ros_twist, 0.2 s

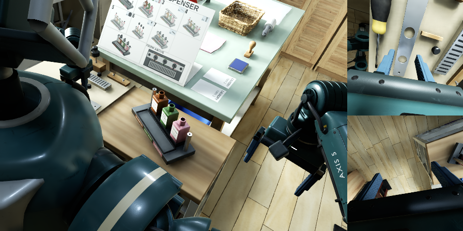R 358 -341 1080, 0 0 -100, 1 100 0, 110. L 400 352 849, 1 -1 -100, 99 15 1, 46. Base. Camera -88 -310 1536, 64 34 -69, 59 -79 16

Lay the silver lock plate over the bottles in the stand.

right_twist: {linear: {x: 0.000, y: 0.000, z: 0.000}, angular: {x: 0.00, y: 0.00, z: 0.00}}
right_gripper: {position: 0.110}
left_twist: {linear: {x: -0.003, y: -0.005, z: -0.052}, angular: {x: 0.00, y: 0.00, z: 0.00}}
left_gripper: {position: 0.046}
cmd_vel: {linear: {x: 0.000, y: 0.000}, angular: {z: 0.00}}
